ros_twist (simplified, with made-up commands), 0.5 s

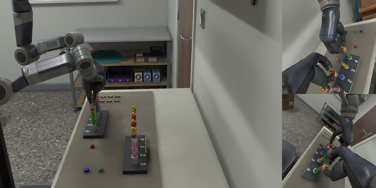R 413 -80 938, 0 0 -100, 9 100 0, 19, tips 15 30 124, 24 64 125, 6 64 125, -10 40 65, -22 40 59. L 414 29 938, 0 -1 -100, -83 56 0, 18, tips 15 -31 124, 24 -64 125, 6 -64 125, -10 -41 65, -21 -39 59. Base. Camera 631 -1270 1462, -1 92 -39, 100 0 -3

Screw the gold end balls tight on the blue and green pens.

right_twist: {linear: {x: 0.002, y: 0.000, z: 0.000}, angular: {x: 0.02, y: -0.01, z: 1.26}}
right_gripper: {position: 0.019}
right_thumb: {thumb_x: 0.000, thumb_y: 0.000, thumb_z: 0.000}
right_index: {index_x: 0.000, index_y: 0.000, index_z: 0.000}
right_middle: {middle_x: 0.000, middle_y: 0.000, middle_z: 0.000}
right_ring: {ring_x: 0.000, ring_y: 0.000, ring_z: 0.002}
right_little: {little_x: 0.000, little_y: 0.000, little_z: 0.000}
left_twist: {linear: {x: 0.000, y: 0.000, z: 0.000}, angular: {x: -0.01, y: 0.00, z: 1.27}}
left_gripper: {position: 0.018}
left_thumb: {thumb_x: 0.000, thumb_y: 0.000, thumb_z: 0.000}
left_index: {index_x: 0.000, index_y: 0.000, index_z: 0.000}
left_middle: {middle_x: 0.000, middle_y: 0.000, middle_z: 0.000}
left_ring: {ring_x: 0.000, ring_y: 0.002, ring_z: -0.001}
left_little: {little_x: 0.000, little_y: 0.000, little_z: 0.000}
cmd_vel: {linear: {x: 0.000, y: 0.000}, angular: {z: 0.000}}
